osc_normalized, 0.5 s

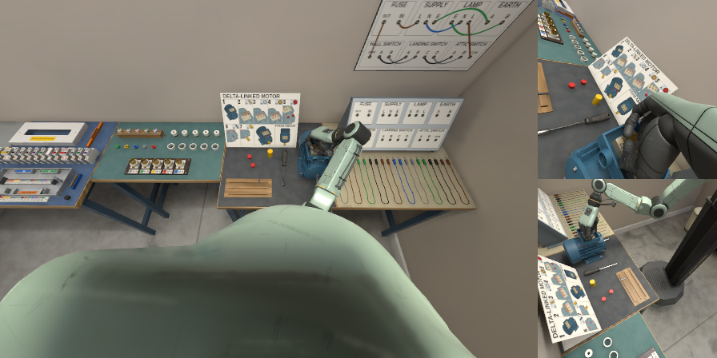R 688 -11 189, 3 4 -100, 63 77 5, 0, tips 19 45 129, 28 65 131, 8 53 86, -14 49 78. Base. Camera 90 21 914, 46 15 -88, 31 -95 0

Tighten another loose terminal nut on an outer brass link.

[0.000, 0.000, 0.000, 0.000, 0.000, 0.000, 1.00, 0.006, -0.032, 0.006, -0.019, 0.039, 0.009, 0.000, 0.000, 0.000, 0.000, 0.000, 0.000, 0.000, 0.000, 0.000]
